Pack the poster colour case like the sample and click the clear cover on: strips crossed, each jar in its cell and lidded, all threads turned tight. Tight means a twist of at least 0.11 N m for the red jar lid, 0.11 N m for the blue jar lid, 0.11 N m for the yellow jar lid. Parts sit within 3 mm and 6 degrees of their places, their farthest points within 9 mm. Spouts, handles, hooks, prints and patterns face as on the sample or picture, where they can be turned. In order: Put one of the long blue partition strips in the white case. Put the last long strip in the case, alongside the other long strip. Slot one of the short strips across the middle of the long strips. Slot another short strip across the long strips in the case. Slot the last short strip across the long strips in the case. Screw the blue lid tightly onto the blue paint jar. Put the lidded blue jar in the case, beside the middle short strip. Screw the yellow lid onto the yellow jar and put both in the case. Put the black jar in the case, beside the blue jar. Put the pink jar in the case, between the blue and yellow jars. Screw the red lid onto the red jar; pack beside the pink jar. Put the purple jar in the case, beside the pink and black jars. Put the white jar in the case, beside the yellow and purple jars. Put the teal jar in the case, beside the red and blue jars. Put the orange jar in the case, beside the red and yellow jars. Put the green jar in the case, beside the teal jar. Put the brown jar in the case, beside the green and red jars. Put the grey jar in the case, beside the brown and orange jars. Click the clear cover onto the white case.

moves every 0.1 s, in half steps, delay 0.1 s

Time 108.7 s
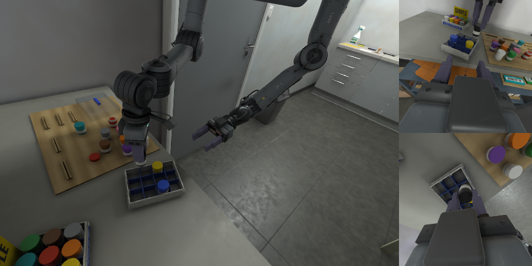C540 R472608344499600500491500600032e497548430 L515613371427521435434500575060e614544434

R598502464501466498500
R589504466501470498500
R562510477498480499500
R534514486498488499500
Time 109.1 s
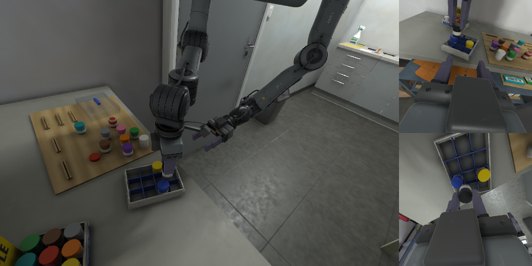C540 R493608336500600501467499594032e502546425 L515613371427521435434500575060e614544434

R511512496
R501506498
hold
hold
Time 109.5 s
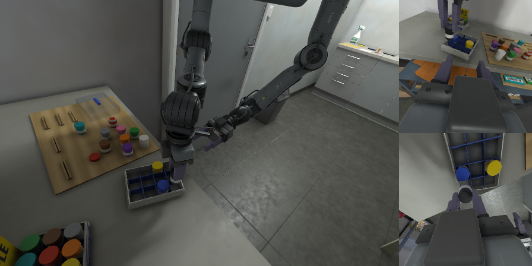C540 R497610334500600500462500592032e504545424 L515613371427521435434500575060e614544434

R500500500
hold
R500502500
R503510499
R503522499
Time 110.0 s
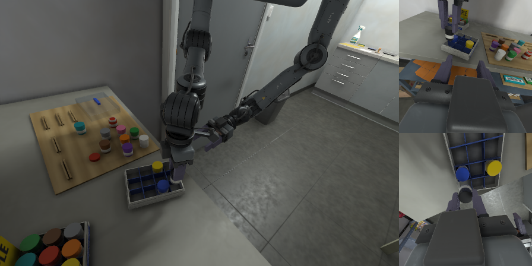C540 R497611334500600500462500592032e504545424 L515613371427521435434500575060e614544434

R503532499
R500538500
R500534500
R499528502
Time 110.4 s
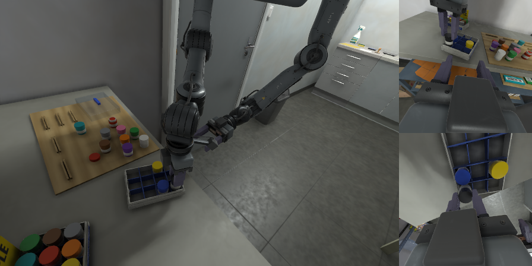C540 R498618334500600500462500592032e504545422 L515613371427521435434500575060e614544434

R500518500
R500510500500500500510
R500504500
hold
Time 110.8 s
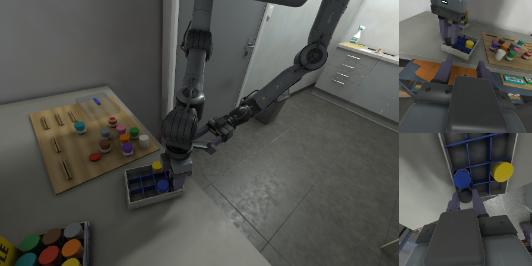C540 R498622334500600500462500592032e505544421 L515613371427521435434500575060e614544434

hold
hold
hold
R500488500
R497476503500496500500
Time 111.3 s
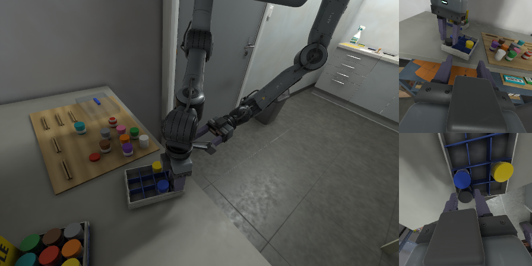C540 R498622334500600500462500592042e505544421 L515613371427521435434500575060e614544434

R479474519500476500500
R458480541500452500506
R438488558500432500500
R427496569500418500500
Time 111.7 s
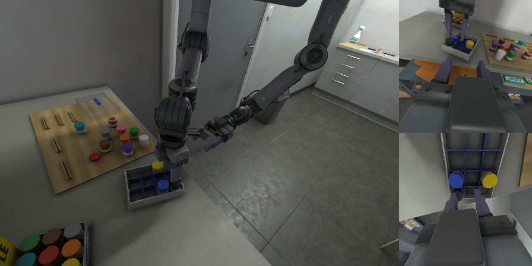C540 R491617340500600500440500580042e502547427 L515613371426521436434500575060e614544434

R423500572500412500500
R423500573502412501500
R423500572502412501500
R425502572500412500500e485504535
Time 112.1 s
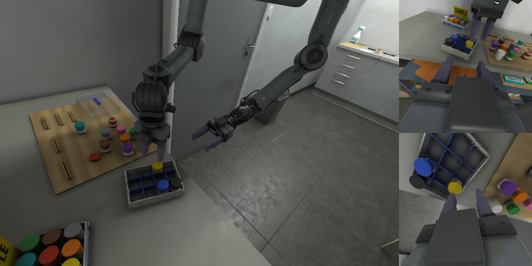C540 R474616356500600500403500525048e498551440 L515613371426521436434500575060e614544434

R425502572500412500500
R423500572500412500500
R423500572502412501500
R425500572502412501500
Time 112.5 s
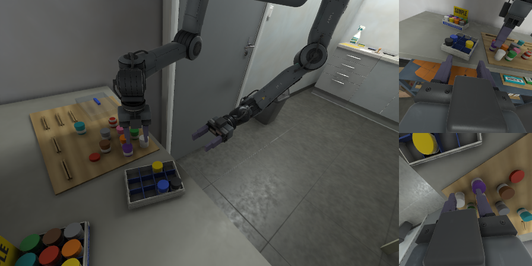C540 R458616372500600499409500460048e494551447 L515613371426521436434500575060e614543434

R426500571500412500500
R432502567501418498500e471496512
R448500550502438501500e483498510
R467500531502460501500e491500507
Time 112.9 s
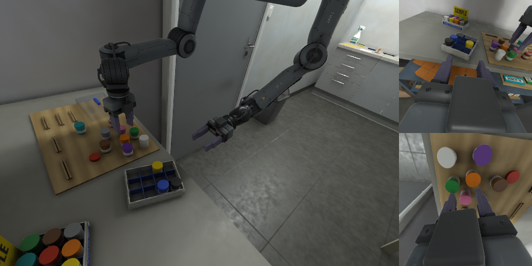C540 R442616387500600500450500413048e488551451 L515613371426521436434500575060e614543434

R485500515500480500500
hold
hold
hold
R501510498
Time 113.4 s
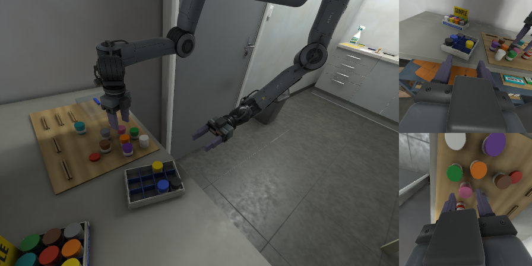C540 R439616390500600500462500407048e487551452 L515613371427521435434500575060e614543434

R501518498
R500522500
R500520500500502500460
R499514502500500500460
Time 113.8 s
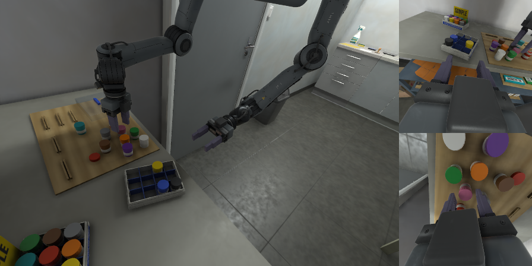C540 R439619389500600500462500408048e484550455 L515613371427521435434500575060e614543434

R500508500500500500460
R500504500500500500460
R501502498500500500490
R500502500500500500490
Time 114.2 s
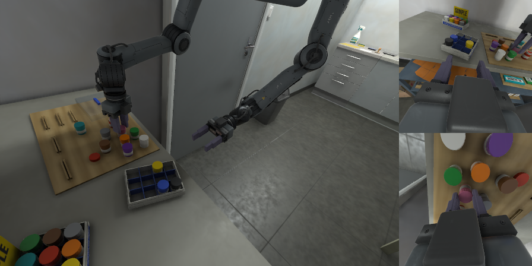C540 R439621390500600500462500408032e482550456 L515613371427521435434500575060e614543434

R500502500500500500490
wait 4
R501486498
R501468498e536508476
R505452493500502500500e564510458
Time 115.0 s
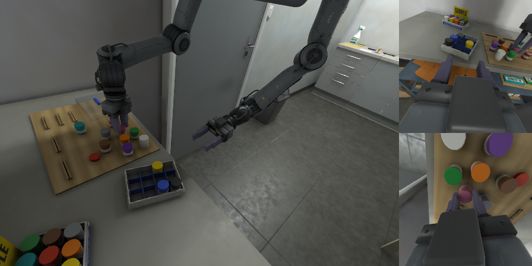C540 R439620390500600500462500408032e483550455 L515613371427521435434500575060e614543434

R514446487500506500500e573506447
R532454466500516500500e562502453
R550466445500524500500
R562480431502530501500
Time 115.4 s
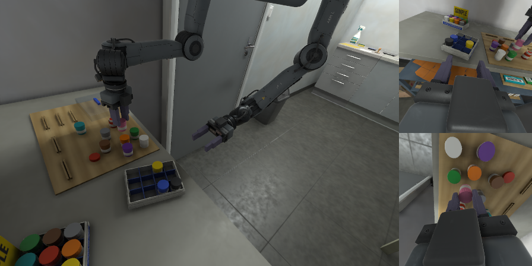C540 R442610386500600500456500410032e497551445 L515613371427521435434500575060e614543434

R567492426500534500500
R569500425500534500500
R569500425500534500500
R568500423498534499500
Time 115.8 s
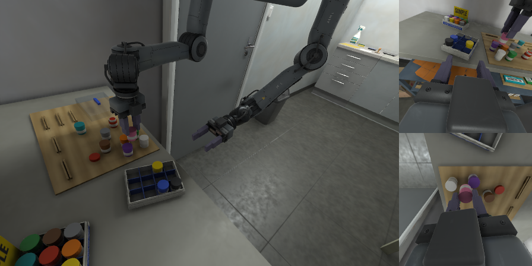C540 R457607370500600501435500424032e499551442 L515613371427521435434500575060e614544434

R567500424498534499500
R569500425498534499500
R567500424500532500500
R564500427500530500500
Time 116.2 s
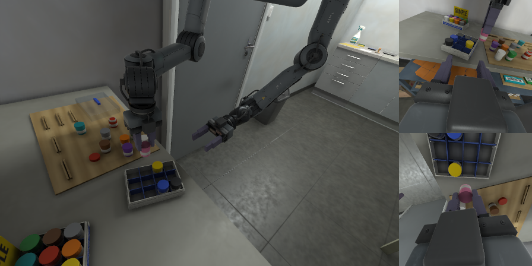C540 R472608353500600500418500443032e497549436 L515613371427521435434500575060e614544434

R556502437498528499500
R539510460498520499500
R519514480
R507512494500502500500
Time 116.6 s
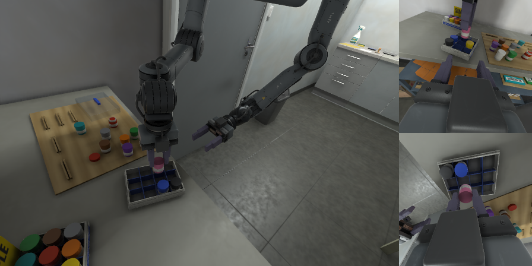C540 R484609340500600500408500461032e496546427 L515613370427521435434500575060e614544434

R501506498
hold
hold
hold
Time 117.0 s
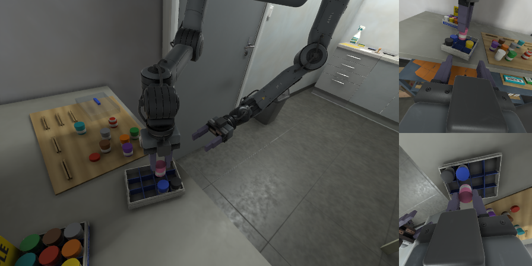C540 R485610339500600500408500462032e496546426 L515613371427521435434500575060e614544434

R500512500
R500524500
R500532500
R500536500
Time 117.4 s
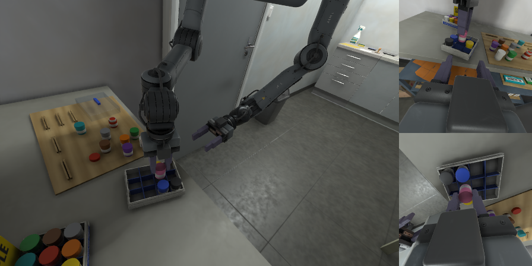C540 R485614339500600501408500462032e495546426 L515613371427521435434500575060e614544434

R500534500
R500528500
R500518500
R500512500500500500510
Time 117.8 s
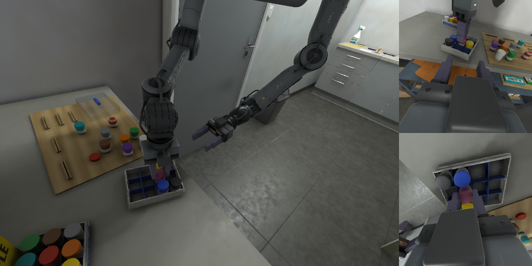C540 R485621339500600501408500462032e493545425 L515613371427521435434500575060e614544434

hold
hold
hold
hold
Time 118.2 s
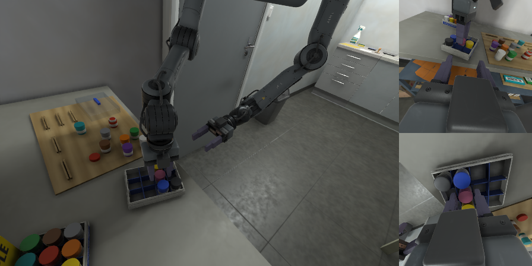C540 R485622339500600500408500462042e492545425 L515613371427521435434500575060e614544434

hold
R500486500
R495474502498502499500
R470476509498506499500
R441482520500508500506
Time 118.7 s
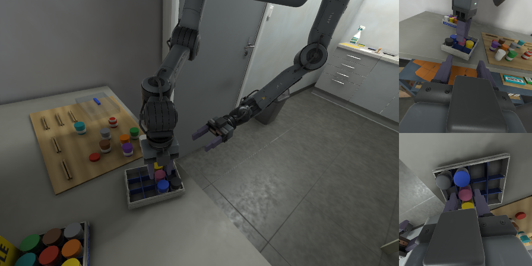C540 R484619339500600500407500462042e493545426 L515613371427521435434500575060e614543434

R415490526502512501500
R400498529500514500500
R395500531500516500500
R396500534500516500500
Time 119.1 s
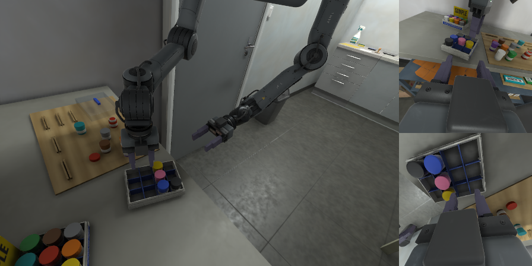C540 R467617345500600500404500470042e489546429 L515613371426521435434500575060e614544434

R397502532500516500500
R397502532500516500500
R397502532500516500500
R402502530502514501500
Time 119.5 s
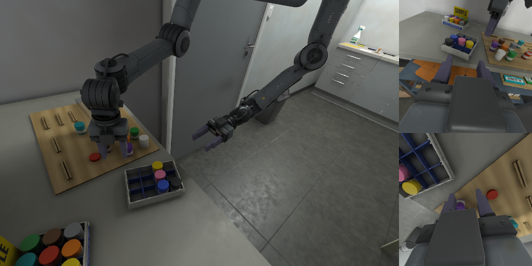C540 R444617352500600500402500482048e481544430 L515613371427521435434500575060e614544434

R424500524501510503500
R450500515499508502500 L500500500
R475502509
R490500502500502500500
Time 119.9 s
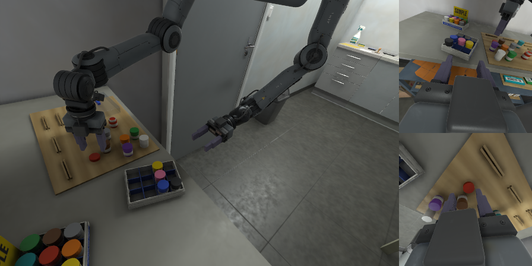C540 R427617357500600500400500491048e474541430 L515613371427521435434500575060e614543434

hold
R500500500
hold
hold
R500514500
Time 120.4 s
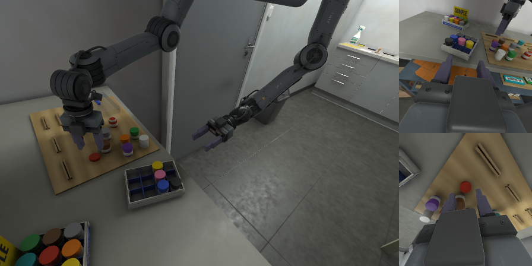C540 R426617357500600500400500492048e473541429 L515613371427521435434500575060e614544434

R498530499
R498538499
R498540499
R500538500
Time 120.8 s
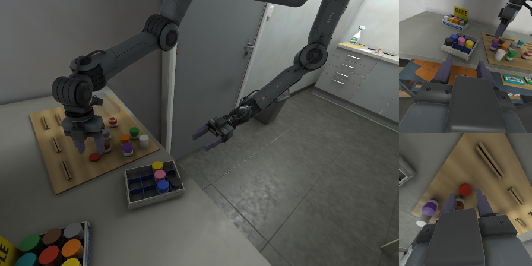C540 R426623357500600500400500492048e471540428 L515613371427521435434500575060e614544434

R499530502500500500460
R500520500500500500460
R501510498500500500460
hold
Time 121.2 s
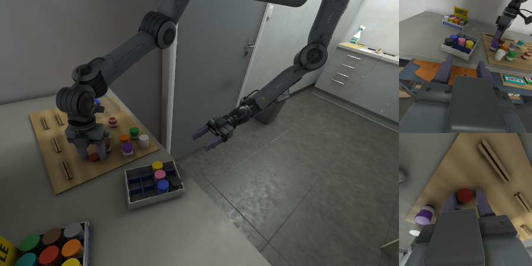C540 R426629358500600500400500492048e469538426 L515613371427521435434500575060e614544434

R500500500500500500464
hold
hold
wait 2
R499484502
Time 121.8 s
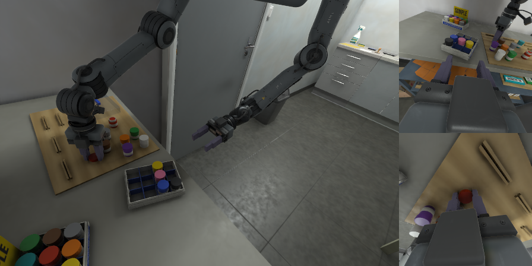C540 R426630357500600500400500492032e469538426 L515613371427521435434500575060e614544434

R499468502
R500454504500496500500
R503448512500492500500
R502456540500476500500
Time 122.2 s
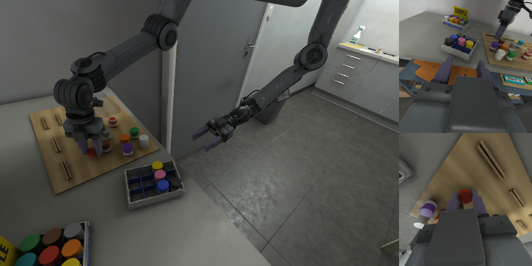C540 R426622358500600500401500490032e471540429 L515613371427521435434500575060e614544434

R500468570500458500500
R497482592500446500500
R498494601501438498500
R501500605501436498500
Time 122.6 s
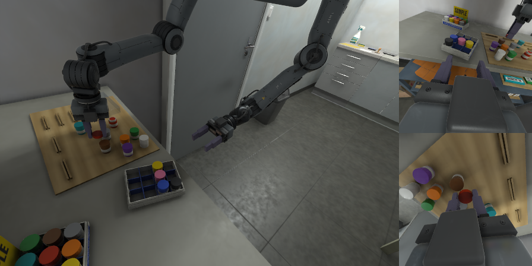C540 R426615374499600499409499458032e476546440 L515613371426521436434500575060e614544434

R501502603502436501500
R501504598502438501500
R501504590501444498500e524510536
R499508563501462498500e524508526
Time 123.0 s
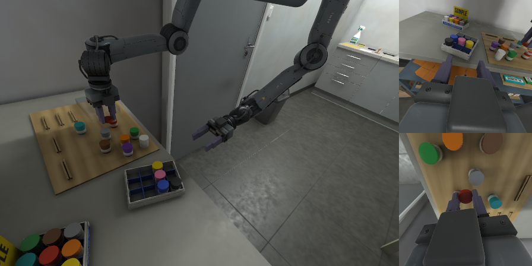C540 R426616396499600500439499421032e480549452 L515613371426521436434500575060e614544434

R500512535501478498500e510504522
R499510513e503500514
R498506504e503502508
hold
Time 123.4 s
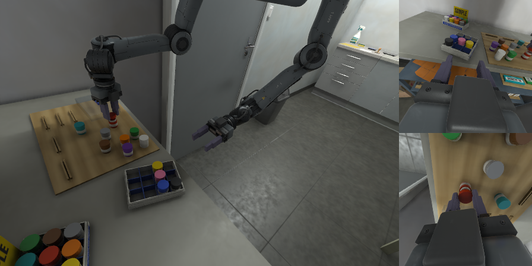C540 R425618403500600500451500413032e483550456 L515613371426521436434500575060e614543434

hold
hold
hold
R501506498
R503512499
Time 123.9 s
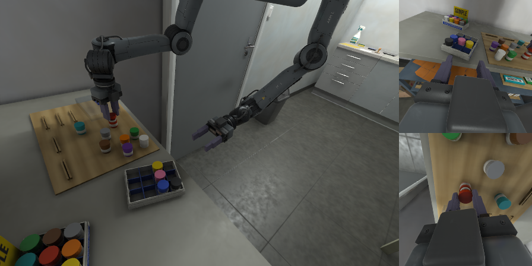C540 R426618403500600500451500413032e484550457 L515613371427521435434500575060e614543434

R502514501
R500512500
R500510500
R502508501
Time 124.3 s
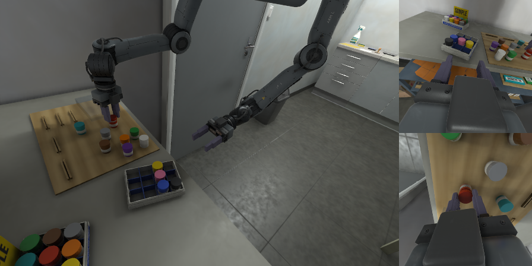C540 R426621403500600500451500413032e482550459 L515613371427521435434500575060e614543434

hold
hold
hold
R502506501500522500500
R502506501500550500500
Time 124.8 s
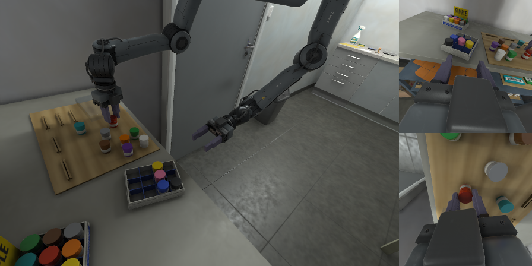C540 R426621403500600500451500413032e482550459 L515613371427521435434500575060e614543434

R502506501500578500500
R502506501500598500500
R502506501500606500500
R502506501500608500500
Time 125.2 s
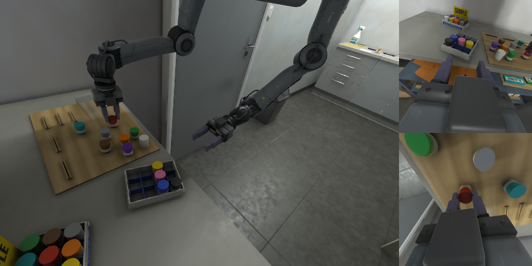C540 R426621403500600500413500451032e488551458 L515613371427521435434500575060e614543434

R502506501500608500500
R502506501500610500500
R502506501500610500500
R502506501500610500500
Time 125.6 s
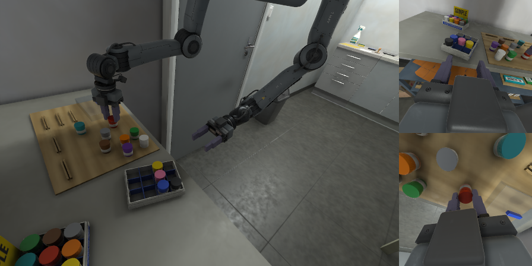C540 R426621403500600500404500529032e495552457 L515613371427521435434500575060e614543434

R502506501500610500500
R502506501500608500500
R502506501500608500500
R502506501500608500500
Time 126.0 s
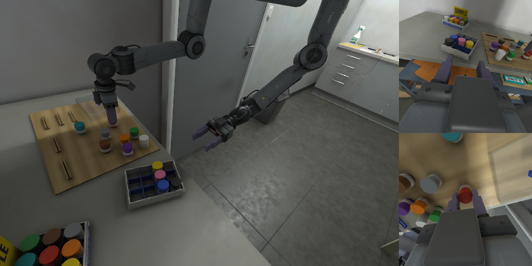C540 R426621403500600500456500590032e498552455 L515613371427521435434500575060e614543434

R502506501500610500500
R502506501500610500500
R502506501500610500500
R502506501500610500500
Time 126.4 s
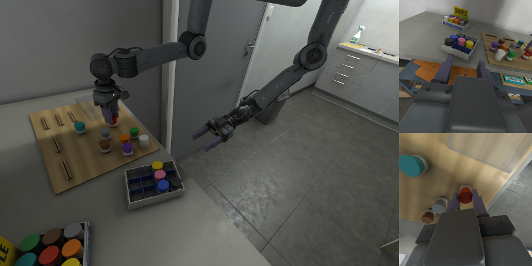C540 R426621403500600500536500593032e499552453 L515613371427521435434500575060e614543434

R502506501500608500500
R502506501500606500500
R503506499500592500500
R502506501500570500500
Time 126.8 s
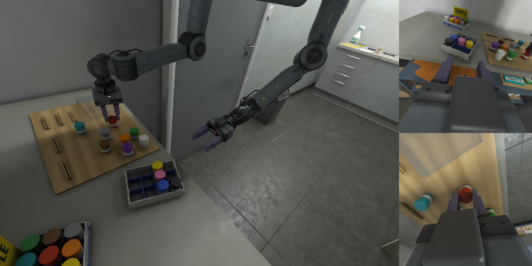C540 R426621403500600500592500539032e499552448 L515613371427521435434500575060e614543434

R502506501500540500500
hold
hold
R502488501
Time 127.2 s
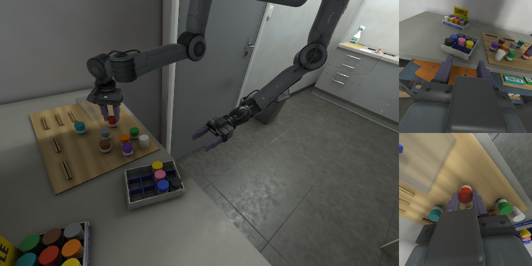C540 R426621403500600500600500506032e498551445 L515613371427521435434500575060e614543434

R504468500500498500500
R509448495500486500500
R517442490500470500500
R536454483500440500500
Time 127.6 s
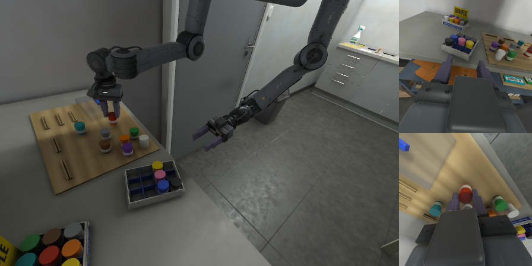C540 R427615403499600500599501511032e496552450 L515613371427521435434500575060e614543434

R552470475499414497500
R561484470499402497500
R561492470500396500500
R563496470500396500500
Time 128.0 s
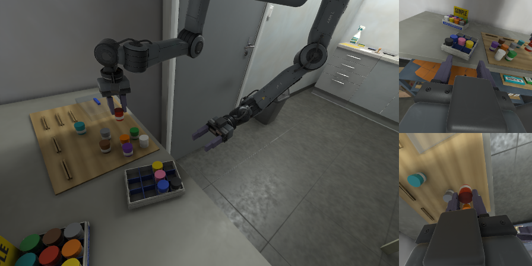C540 R437607398500600500577500564032e497552460 L515613371427521435434500575060e614543434

R563498470500396500500
R562498468498394499500
R561498470498394499500
R562498468500396500500
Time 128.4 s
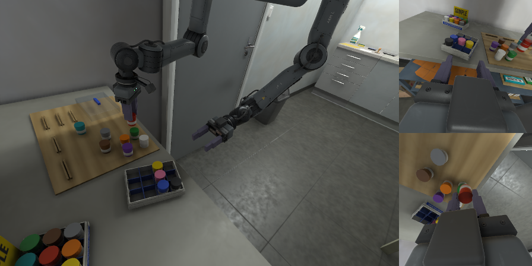C540 R451607391500600500506500600032e502553464 L515613371427521435434500575060e614543434

R562500468500396500500
R561498470500396500500
R561498470500396500500
R561498470501394498500
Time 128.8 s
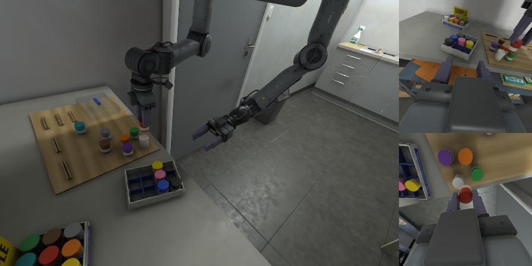C540 R464606384499600500432500573032e505553465 L515613371427521435434500575060e614543434

R561498470501394498500
R562498468500396500500
R564498469500396500500
R561498470500396500500
